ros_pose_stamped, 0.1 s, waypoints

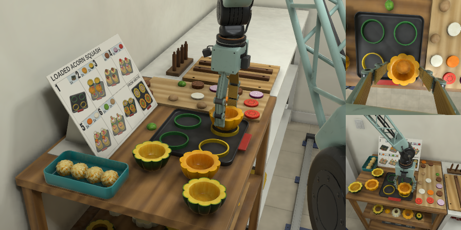R 40 -836 71, 0 0 -100, -50 -87 0, 111. Base. Camera 299 347 713, -6 -88 -48, -100 7 0
pose: {position: {x: 0.0397, y: -0.8358, z: 0.0707}, orientation: {x: -0.966, y: 0.257, z: -0.001, w: 0.001}}
gripper: {position: 0.1113}
base: {forward: 0.0000, left: 0.0000, turn_left: 0.000}

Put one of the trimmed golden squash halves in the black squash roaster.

pose: {position: {x: 0.0408, y: -0.8358, z: 0.0624}, orientation: {x: -0.966, y: 0.257, z: 0.001, w: 0.002}}
gripper: {position: 0.1067}
base: {forward: 0.0001, left: 0.0001, turn_left: 0.001}
